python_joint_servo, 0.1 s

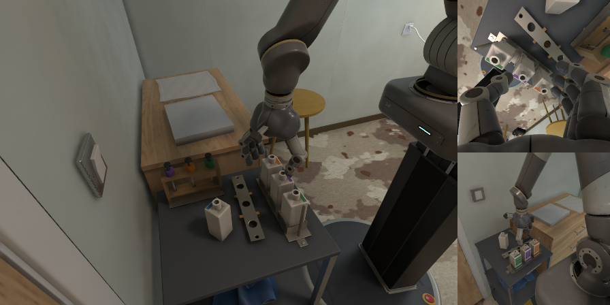R joints 4 22 8 127 -20 35 50, 487 7 1033, 3 -4 -100, 68 -73 5, 82, tips 0 -53 176, 30 51 178, 0 52 178, -30 51 178. Torso joints 892. Base. Camera 636 487 1461, -6 -78 -62, -99 13 -7
arm.servo_j([0.075, 0.380, 0.134, 2.212, -0.342, 0.618, 0.866])
arm.gripper.move(0.082)
arm.move_thumb(0.000, -0.053, 0.176)
arm.move_index(0.030, 0.051, 0.178)
arm.move_middle(0.000, 0.052, 0.178)
arm.move_ring(-0.030, 0.051, 0.178)
torso.move(0.892)
base.move(0.000, 0.000, 0.000)

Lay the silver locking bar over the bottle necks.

arm.servo_j([-0.012, 0.413, 0.047, 2.150, -0.320, 0.665, 1.246])
arm.move_thumb(0.000, -0.054, 0.176)
arm.move_index(0.030, 0.052, 0.178)
